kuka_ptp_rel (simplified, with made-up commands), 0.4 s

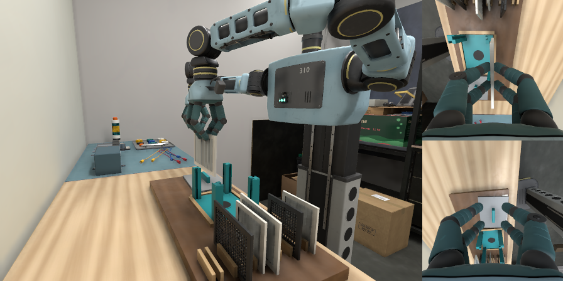R joints 100 84 -91 132 -83 96 58, 352 -301 1087, 0 1 -100, -98 18 1, 30, tips 19 -23 131, 19 23 131, -19 23 131, -19 -23 131. L joints 109 16 -104 85 -71 84 60, 481 22 1097, 0 1 -100, 100 -10 0, 0, tips 19 7 130, 19 -9 131, -19 -8 130, -19 8 131. Torso joints 775. Base. Camera 743 501 1174, -49 -85 -17, -87 50 0

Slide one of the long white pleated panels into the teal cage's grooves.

R: PTP_REL {A1 0.00, A2 0.08, A3 0.00, A4 0.03, A5 0.00, A6 -0.01, A7 -0.05}
R: GRIP(30.4)
L: PTP_REL {A1 -0.18, A2 -0.51, A3 -0.01, A4 0.33, A5 -0.16, A6 -0.33, A7 0.81}
L: GRIP(0.1)
